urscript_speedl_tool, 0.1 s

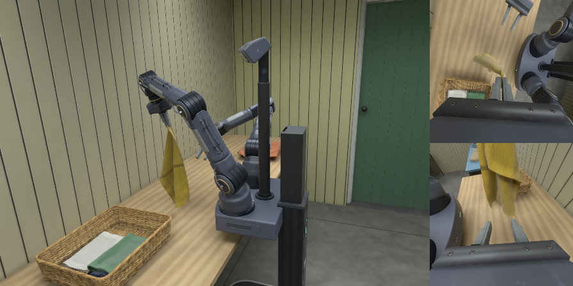R -102 546 1626, -47 53 -70, -83 0 56, 43. L -236 305 1425, 28 95 15, 94 -23 -26, 3. Base. Camera 1612, -1 28 96, 100 5 0

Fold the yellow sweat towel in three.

speedl(in_tool([0.000, 0.000, 0.000, 0.00, 0.00, 0.00]), a=5) # right
rq_move(155) # right
speedl(in_tool([0.000, 0.000, 0.000, 0.00, 0.00, 0.00]), a=5) # left
rq_move(247) # left
set_base([0.000, 0.000, 0.00])
